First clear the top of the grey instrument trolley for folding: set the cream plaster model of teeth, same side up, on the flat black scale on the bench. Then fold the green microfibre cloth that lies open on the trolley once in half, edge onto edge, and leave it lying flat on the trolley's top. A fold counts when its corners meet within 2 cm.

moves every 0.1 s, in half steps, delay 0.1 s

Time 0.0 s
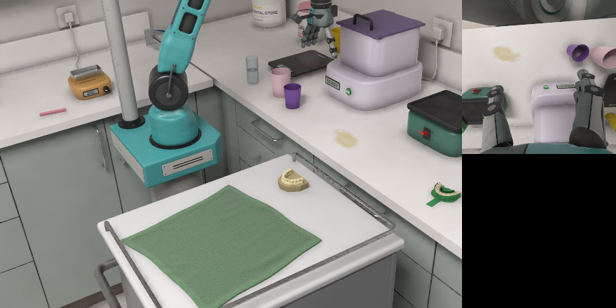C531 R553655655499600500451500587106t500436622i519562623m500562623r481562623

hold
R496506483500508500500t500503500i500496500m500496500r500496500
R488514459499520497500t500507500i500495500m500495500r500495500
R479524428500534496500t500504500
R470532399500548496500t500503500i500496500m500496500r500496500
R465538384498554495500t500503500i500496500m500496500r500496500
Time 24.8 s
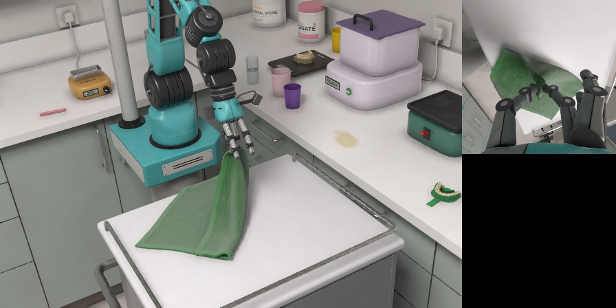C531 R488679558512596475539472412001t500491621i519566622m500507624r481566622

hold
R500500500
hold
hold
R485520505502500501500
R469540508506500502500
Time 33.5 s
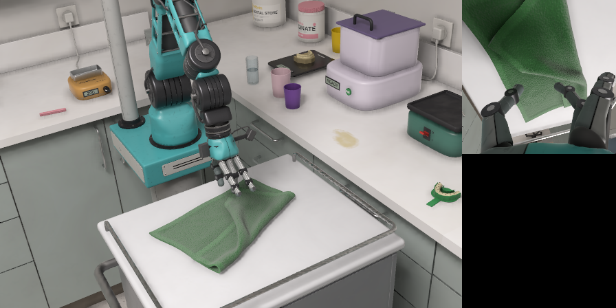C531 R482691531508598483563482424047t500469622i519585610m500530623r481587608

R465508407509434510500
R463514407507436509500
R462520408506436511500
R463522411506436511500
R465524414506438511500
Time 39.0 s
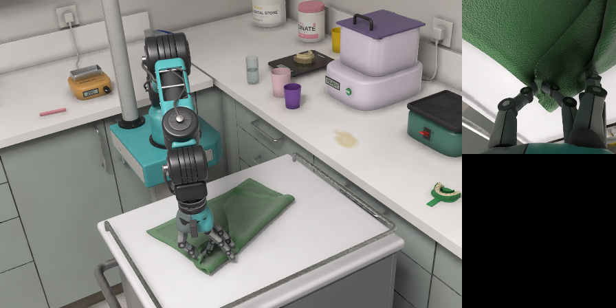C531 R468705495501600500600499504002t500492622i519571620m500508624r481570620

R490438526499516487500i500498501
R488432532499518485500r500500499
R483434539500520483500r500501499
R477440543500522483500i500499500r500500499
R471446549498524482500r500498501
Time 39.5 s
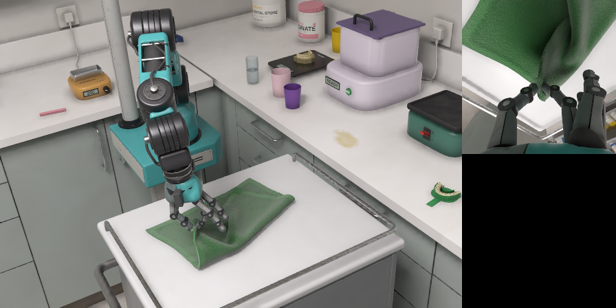C531 R465690502513599498599487490002t500492622i519569621m500508624r481567621

R464466550498522484500i500498501
R457492550497518486500i500497501
R459514544498514489500
R466524534500510494500
R478522519501506498500
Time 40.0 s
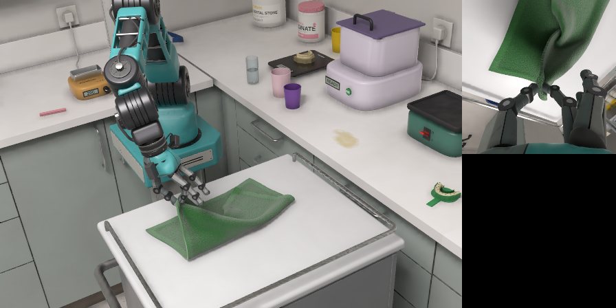C531 R456684515525596492593473473001t500492622i519565622m500508624r481566622

hold
R497502501
hold
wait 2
R488516504
R476532508
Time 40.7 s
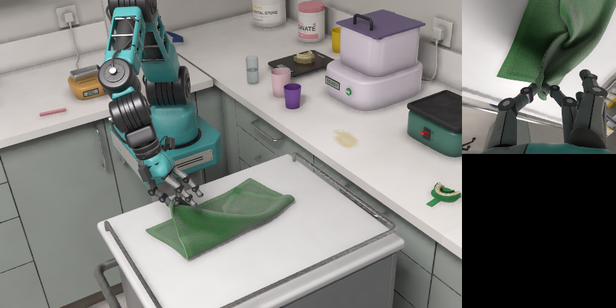C531 R452688518526596492592473470001t500492622i519565622m500508624r481566622

R469542508
R469544508500498500500
R473544504500494500500
R478538502500490500500
R480536501500490500500
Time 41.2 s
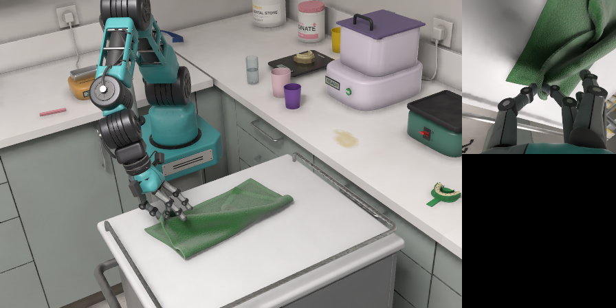C531 R445699520527596493593473474001t500493622i519565622m500508624r481566622

R483532500500492500500
R489520500500494500500
hold
hold
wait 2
R497498501503500510500
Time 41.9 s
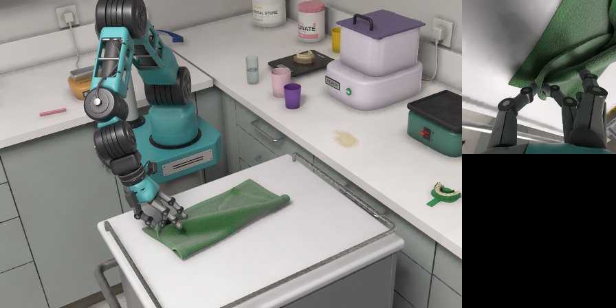C531 R442704520527596494594472479001t500493622i519565622m500509624r481566622

R494496500503500520500
R494494500504500523500
R494494500505500521500
R496496500504500512500
hold
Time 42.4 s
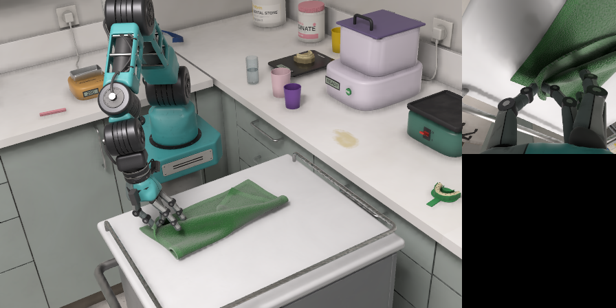C531 R441702520511599497597488478001t500492622i519565622m500508624r481566622

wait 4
Rt500520488i500502499m500468478r500501499
Rt500507495i500508496m500483490r500508496
Rt500487499i500516491m500508498r500517490
Rt500477500i500515491m500521499
Rt500476500i500511492m500524500r500513490
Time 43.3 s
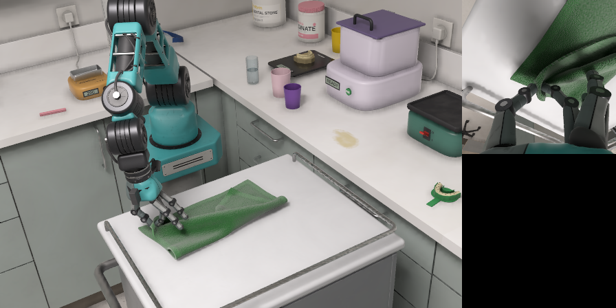C531 R440702520511599498597489478016t500484621i519578615m500515622r481579614

Rt500483500i500508493m500517500r500506495
Rt500493500m500507500
Ri500503498m500501500r500503497
hold
Ri500501500
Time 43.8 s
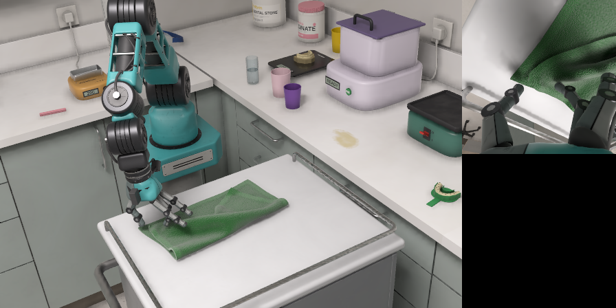C531 R440702520511599498597489478047t500469622i519586608m500530623r481584611

Rr500502498
Rr500502498
R500492500
R499468504r500502498
R506446511499506502500
R529442526501520503500r500502498
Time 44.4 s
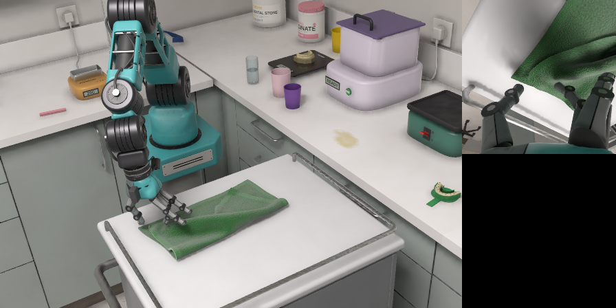C531 R440698520511599498597489477047t500469622i519585609m500530623r481582612

R557456541503534503500
R586478556503548503500r500502498
R602494565505558504500r500502498
R605504568506562502500
R601510566506560502500
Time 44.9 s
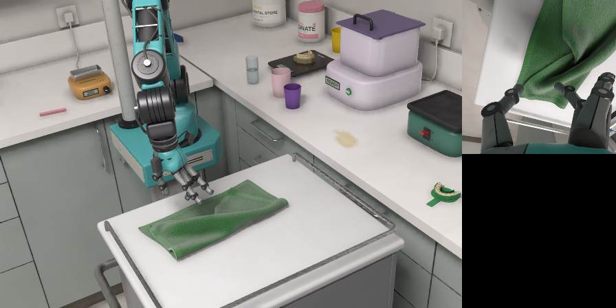C531 R460690534506600497580494441047t500469622i519585609m500530623r481580613

R597518565505558504500
R592522563505556504500r500504497
R588524561503554503500
R579524556504550501500
R565520544504540501500r500503497
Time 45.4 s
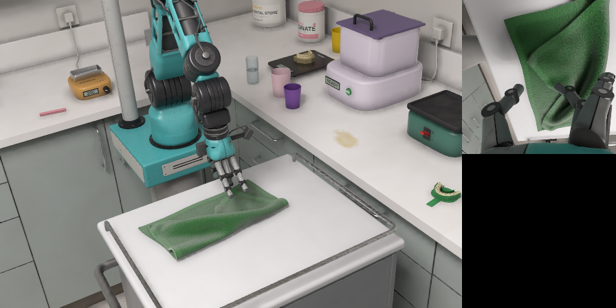C531 R485696551501600499540498409047t500469622i519585609m500530623r481583612

R542514529502528501500r500503497
R520506514r500503497
hold
R500500500
hold
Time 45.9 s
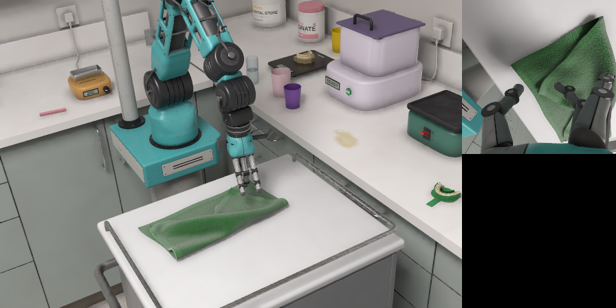C531 R492698556500600500525500403047t500469622i519585609m500530623r481583611

R493506495
R477516483500494500500
R467528474500492500500
R474536479500494500500
R485532488500496500500
R495518496
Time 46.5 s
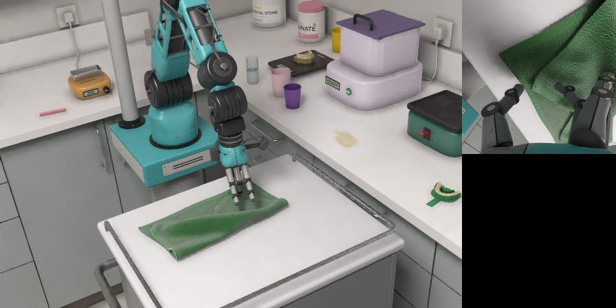C531 R487704553500600500528500404047t500469622i519585609m500530623r481583611

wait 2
R500500500
Rt500503500m500497500r500503497
Rt500505500m500495500
Rt500505500
Rt500505500m500495500
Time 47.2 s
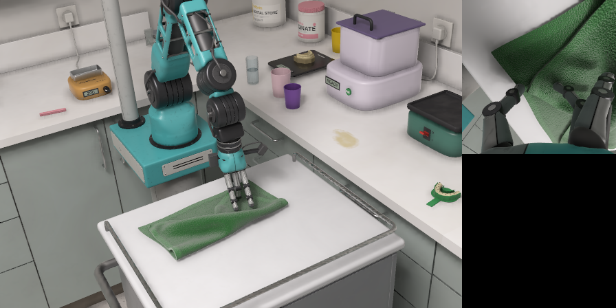C531 R487706552500600500529500404040t500472622i519585609m500527623r481583612

Rt500505500m500495500
Rt500505500m500495500
Rt500505500m500495500
Rt500505500m500495500
Rt500505500m500495500
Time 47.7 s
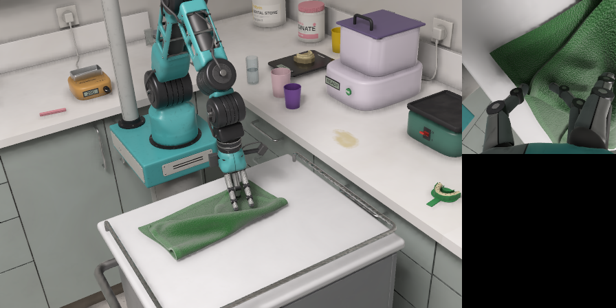C531 R487706552500600500529500404027t500478622i519585609m500520623r481583612

Rt500505500m500495500
Rt500505500m500495500
Rt500505500m500495500
Rt500505500m500495500
Rt500505500m500495500
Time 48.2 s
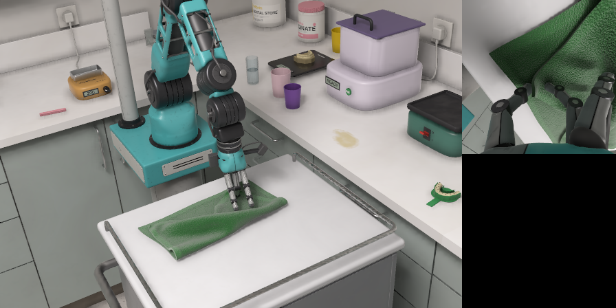C531 R487706552500600500529500404014t500485622i519585609m500513623r481583612

Rt500505500m500495500
Rt500505500m500495500
Rt500505500m500494500
Rt500505500m500494500
Rt500505500m500494500
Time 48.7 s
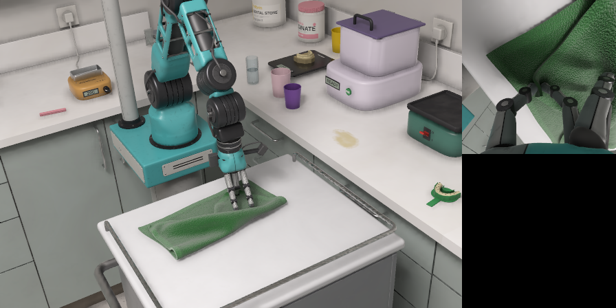C531 R487706552500600500529500404003t500491622i519585609m500508624r481583612

Rt500506499m500493499
Rt500507499
Rt500506497m500491496
Rt500515493i500499501m500478488r500501499
Rt500522487i500496503m500467478r500499501
Rt500525485i500494505m500464474r500496503
Ri500495504r500496503
Ri500495504r500496503
Ri500495504r500495503
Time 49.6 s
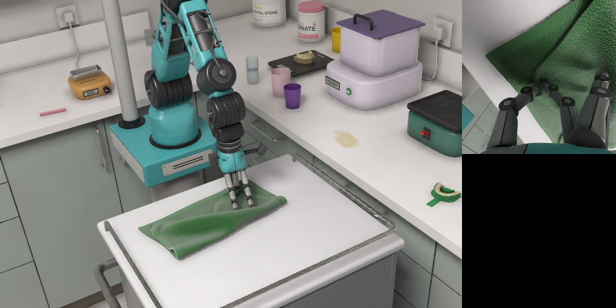C531 R487706552500600500529500404000t500492623i519580614m500507624r481578615

hold
Ri500497502r500497502
Rr500495503
R502492505498504499500
R509474516490514498500i500499501r500497501
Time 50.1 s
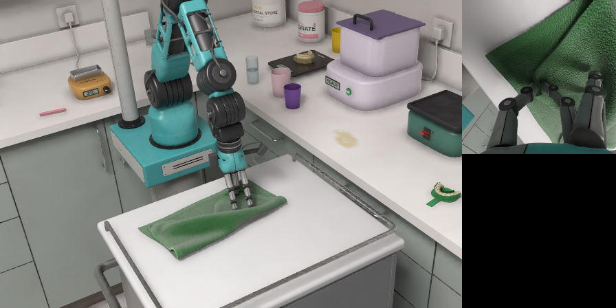C531 R487706552500600500529500404000t500492623i519575618m500507624r481572619

R518460531480526497500r500498501
R528454545475536497500r500498501
R536460550477540498500r500497501
R540476552479540498500i500501500
R537496548485534499500r500498501
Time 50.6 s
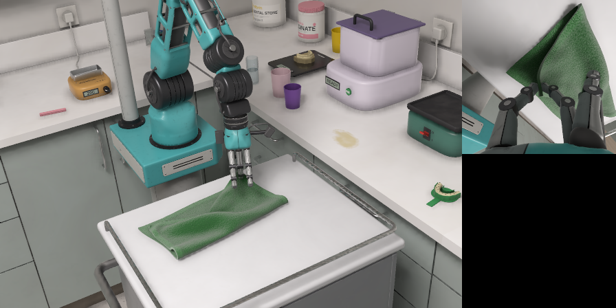C531 R493696562500598481501481402000t500492623i519573619m500507624r481567621

R524516539492520499500r500498501
R510524525i500499500
R502516511i500498501
Ri500497502
Ri500496502
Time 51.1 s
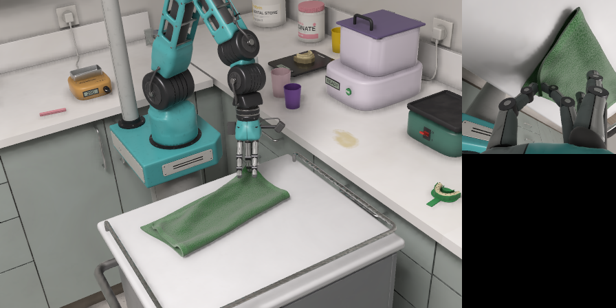C531 R497699569497597476488476404000t500492623i519573619m500507624r481565622

R500500500i500497501
hold
Ri500498501
Ri500496502
R492508505500498500500
R479516511500494500500
R473524513500494500500
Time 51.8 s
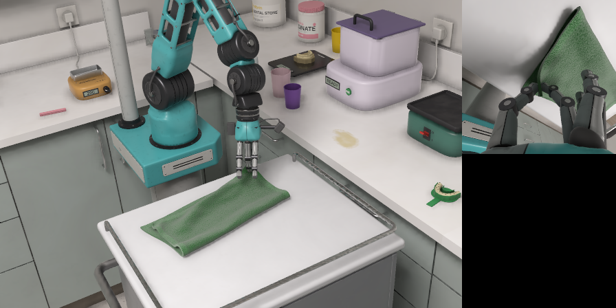C531 R496700570498597476490476404000t500492623i519566622m500507624r481565622

R479526511
R487520506
hold
hold
hold
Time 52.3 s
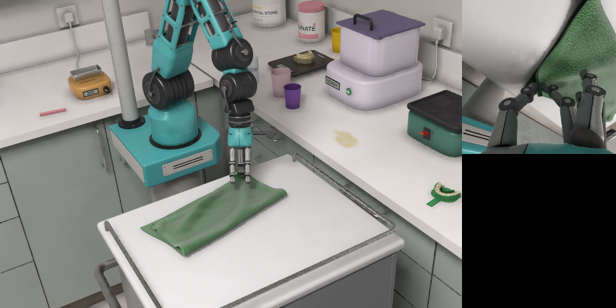C531 R492705572498597476492476403000t500492623i519565622m500507624r481565622

Rt500518489i500503498m500471481r500503498
Rt500499497i500511494m500494494r500512494
Rt500481499i500517490m500517498r500512493
Rt500477499i500514491m500523499r500513491
Rt500477500i500510492m500524500
Rt500487500i500504496m500513500r500507495
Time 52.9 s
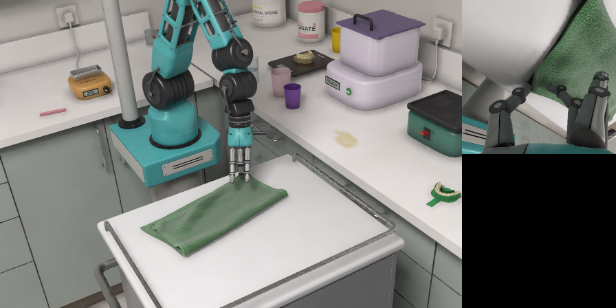C531 R492705572498597476492476403037t500474622i519581613m500525623r481578616

Rt500495500i500505495m500505500
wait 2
Rr500503497
Rr500503497
Rr500503497
R497482501r500505496
R496458505
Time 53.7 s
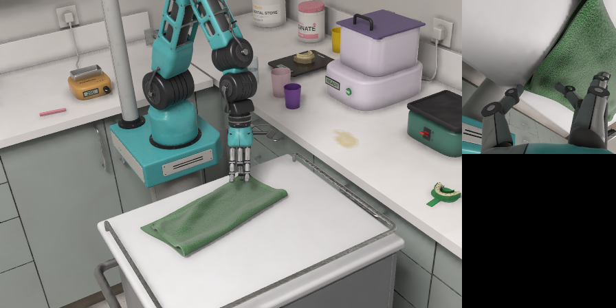C531 R492705572498597476492476403047t500469622i519582612m500530623r481581613

R488446498499490502500
R480448486501478503500
R468462471502462505500
R462480460503446508500
R458490452503438508500
